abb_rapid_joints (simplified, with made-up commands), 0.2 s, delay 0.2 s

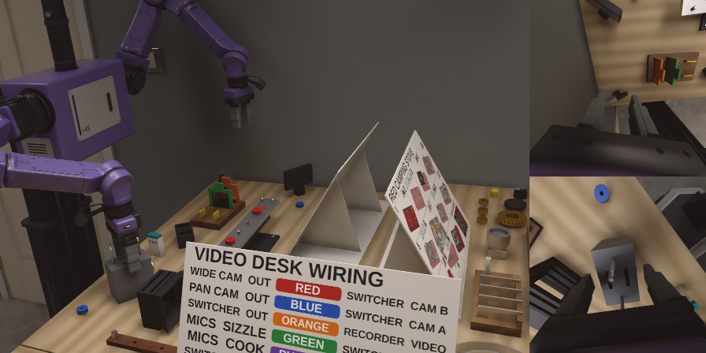R joints 103 75 56 123 -76 -82 17, 399 -304 97, 0 0 -100, -82 57 0, 82. L joints 165 21 -7 118 140 54 -25, 430 340 252, 0 0 -100, -29 -96 0, 39. Torso joints 807. Base. Camera 1196 -1230 755, -38 85 -37, 92 38 -8
T_ROB_R: MoveAbsJ [102.5,74.5,55.5,122.6,-75.9,-82.4,17.0], v10, fine, tool0;
T_ROB_R: g_MoveTo 81.8;
T_ROB_L: MoveAbsJ [164.6,21.1,-6.7,118.3,140.0,53.5,-25.2], v10, fine, tool0;
T_ROB_L: g_MoveTo 39.0;
Set_torso [806.6];
Set_base [0.0,0.0,0.0];

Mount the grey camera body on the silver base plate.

T_ROB_R: MoveAbsJ [101.2,73.8,54.7,121.8,-78.1,-79.9,16.4], v30, fine, tool0;
